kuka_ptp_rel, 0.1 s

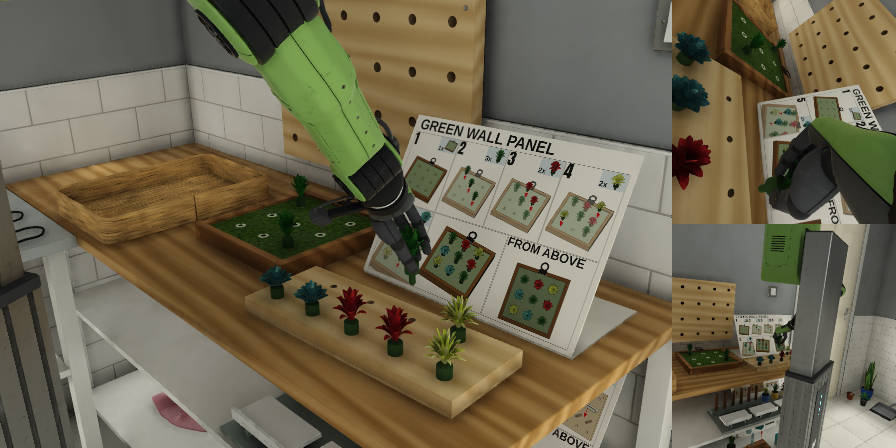R joints -44 55 91 -2 22, 285 -480 128, 22 -35 -91, 90 43 5, 14, tips 16 30 124, 21 61 125, 4 59 125, -13 54 121. Torso joints 890. Base. Camera -597 -780 549, 84 40 -36, 41 -91 -4

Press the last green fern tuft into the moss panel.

PTP_REL {A1 -1.35, A2 2.18, A3 -0.04, A4 2.63, A5 0.42}
GRIP(0.0)
SET_thumb({thumb_x 0.1, thumb_y -1.7, thumb_z 0.0})
SET_index({index_x -0.6, index_y 1.0, index_z 0.0})
SET_middle({middle_x -0.3, middle_y 1.1, middle_z 0.8})
